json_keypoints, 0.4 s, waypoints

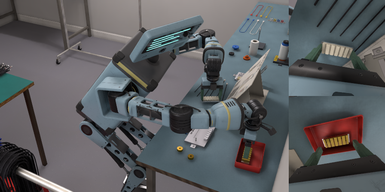R 683 -200 58, -1 0 -100, 0 -100 0, 98. L 441 183 28, 1 -1 -100, 93 36 1, 87. Base. Camera 673 -1390 1091, -31 77 -56, 93 36 -2
{"right": {"points": [683.8, -200.0, 177.7, 683.1, -140.8, 57.7, 682.8, -258.9, 57.6]}, "left": {"points": [439.0, 183.5, 148.0, 490.5, 202.1, 28.5, 390.7, 163.1, 27.5]}, "base": [0.0, 0.0, 0.000]}

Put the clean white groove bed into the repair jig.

{"right": {"points": [618.8, -233.3, 201.3, 596.1, -178.1, 81.6, 639.2, -288.1, 81.0]}, "left": {"points": [440.6, 140.6, 196.5, 490.7, 142.9, 77.1, 393.8, 135.7, 75.9]}, "base": [-0.1, 0.2, 0.000]}
